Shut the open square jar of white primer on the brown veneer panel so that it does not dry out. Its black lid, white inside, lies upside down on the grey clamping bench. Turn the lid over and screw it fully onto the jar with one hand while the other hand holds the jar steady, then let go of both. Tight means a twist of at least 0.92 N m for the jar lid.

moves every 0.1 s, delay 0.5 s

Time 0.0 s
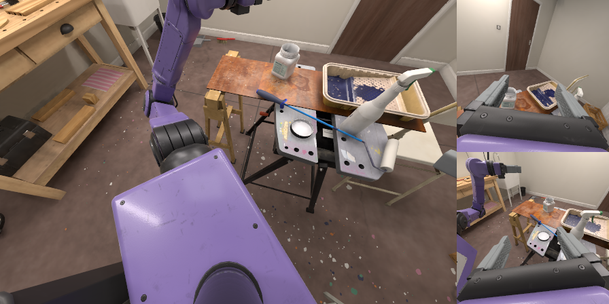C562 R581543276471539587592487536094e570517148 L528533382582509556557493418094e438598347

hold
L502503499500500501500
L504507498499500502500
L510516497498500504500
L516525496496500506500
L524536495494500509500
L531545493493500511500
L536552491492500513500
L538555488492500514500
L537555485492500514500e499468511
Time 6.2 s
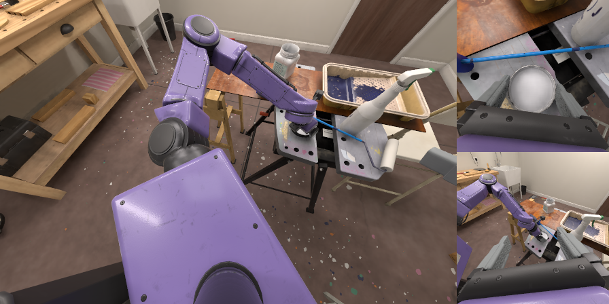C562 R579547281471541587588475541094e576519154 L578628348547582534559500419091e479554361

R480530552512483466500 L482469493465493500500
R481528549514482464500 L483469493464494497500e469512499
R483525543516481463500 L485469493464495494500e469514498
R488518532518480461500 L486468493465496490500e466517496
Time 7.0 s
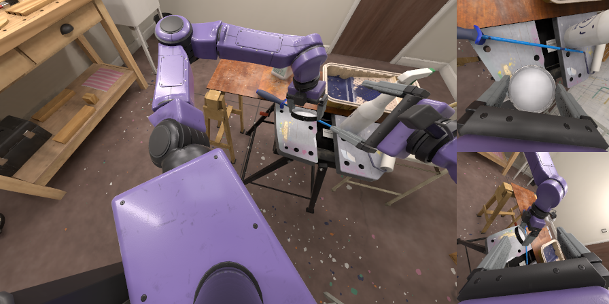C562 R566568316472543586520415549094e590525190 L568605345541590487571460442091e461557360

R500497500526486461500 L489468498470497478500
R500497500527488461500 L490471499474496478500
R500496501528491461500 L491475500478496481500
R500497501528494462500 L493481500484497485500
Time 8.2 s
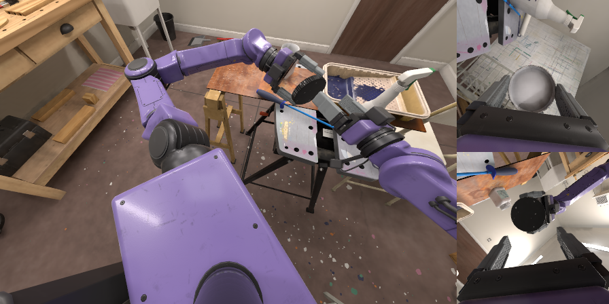C562 R563569325470505595407477472094e601548195 L558579342576520438533406510091e437576352

hold
hold
hold
hold
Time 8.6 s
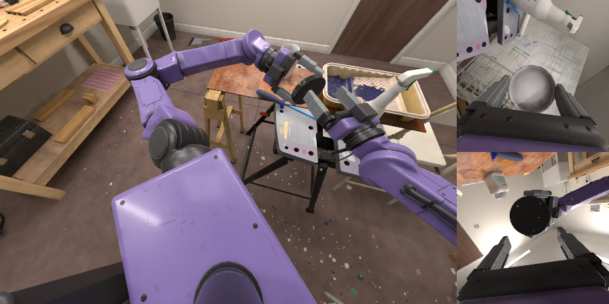C562 R561571332470500595405488470094e600549202 L558579342576520438533406510091e437576352

R499500504
R498500507
R496500514
R494501519
R494504522
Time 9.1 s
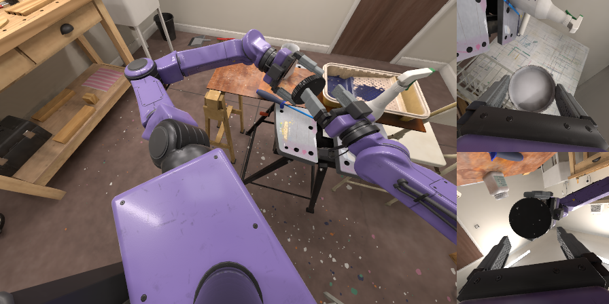C562 R561571334470500596405488471094e599549203 L558579342576520438533406510091e437576352

R494507520
R495509514
R496511509
R497513504 L500499499
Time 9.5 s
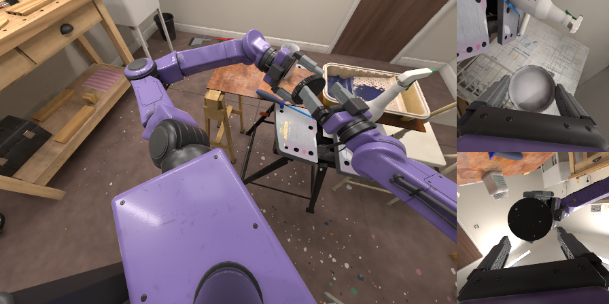C562 R560571337470500596405488471094e599549205 L558579342576520438533406510091e437576352

R498513501
R499510500
R499507499
hold
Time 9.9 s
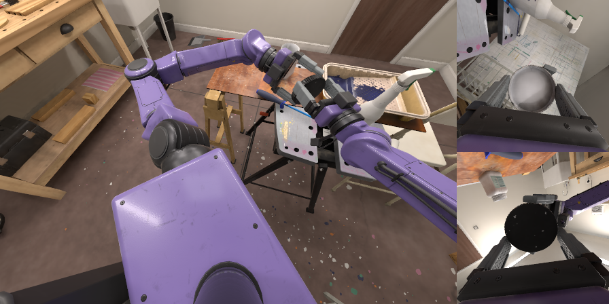C562 R558574343470500595405488470094e596552212 L558579342576520438533406510091e437576352

R500501500
hold
R500500500500500500460
R500500500500500500460
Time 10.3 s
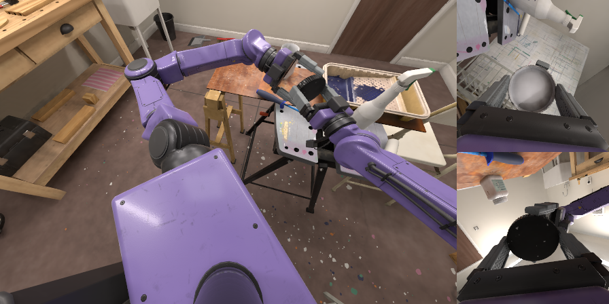C562 R557578344470500596405487471094e596553214 L558579342576520438533406510091e437576352

R501500500500501500460
R501500500500501500490
R501500500500500500490
R501500500500500500490
hold
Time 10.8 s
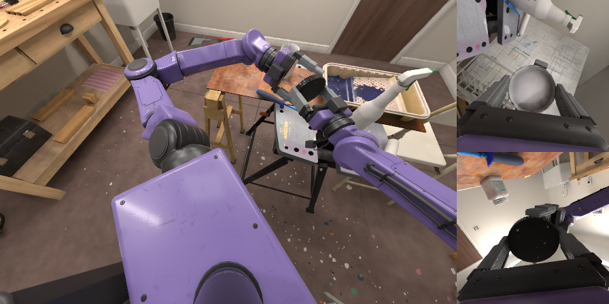C562 R557578344470500595405488470092e596554214 L558579343576520438533406510091e437576352

hold
hold
hold
L499500500500500500510
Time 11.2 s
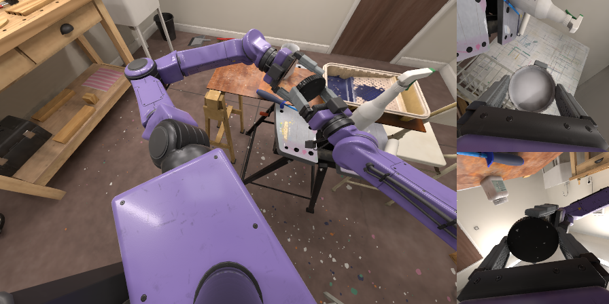C562 R557578344470500595405487471091e596554214 L559579342576520438533406510091e437576352

hold
L499500501
L499500504
R500499499 L497500511
R500499499500500498500 L494500520501500500500
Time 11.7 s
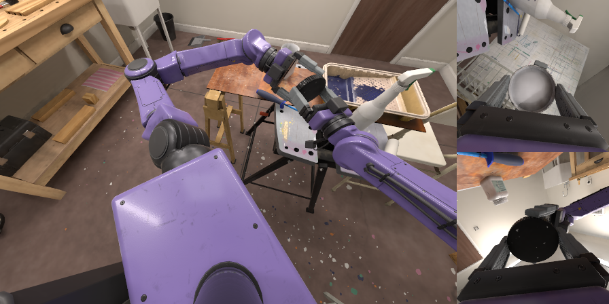C562 R557578344470500596405487471091e596554214 L559579342576520438533406510091e437576352

R503497495499500493500 L493501528505498500500
R506494490498499486500 L493502535510497501500
R511489481498498476500 L494504539517494502500
R515485474497496466500 L496505540525492503500
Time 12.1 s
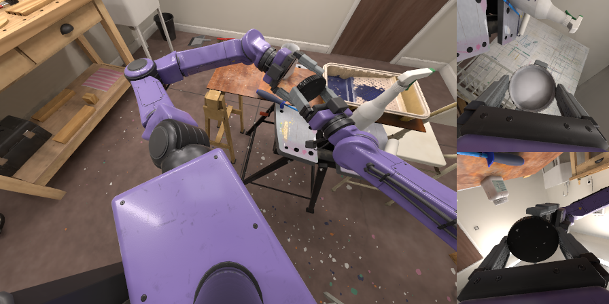C562 R557578344471500596405488471091e596554214 L558579343576520438533406510094e437576352

R516483470496494460500 L497506540529490503500
R518483469495493458500e519519462 L498505538530490503500
R520484469495492459500e522535465 L498505537530490503500
R523484468495489457500 L499506538531489504500
